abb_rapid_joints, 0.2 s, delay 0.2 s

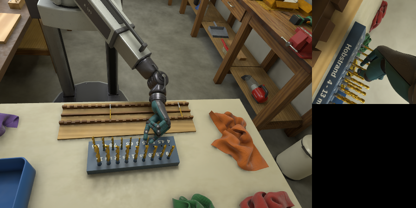R joints -39 65 102 -93 -46 30, 666 269 879, 64 -71 -30, 73 68 -3, 0, tips 20 37 122, 21 61 122, 6 29 74, -9 26 81, -17 28 71. Torso joints 705. Base. Camera 988 141 1468, -61 24 -75, 19 97 15
MoveAbsJ [-38.8,65.0,101.8,-92.9,-46.0,30.0], vmax, fine, tool0;
g_MoveTo 0.0;
Set_thumb [19.7,36.7,122.3];
Set_index [20.6,61.2,122.5];
Set_middle [5.6,28.7,74.3];
Set_ring [-8.5,26.2,80.7];
Set_little [-16.8,28.2,71.0];
Set_torso [704.5];
Set_base [0.0,0.0,0.0];

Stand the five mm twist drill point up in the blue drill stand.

MoveAbsJ [-39.9,69.9,83.3,-72.7,-40.5,14.3], vmax, fine, tool0;
Set_thumb [20.2,36.4,122.3];
Set_index [20.6,60.7,122.6];
Set_middle [5.6,28.6,74.2];
Set_ring [-8.6,25.9,80.5];
Set_little [-16.5,28.3,71.5];
Set_base [-0.1,0.1,0.0];
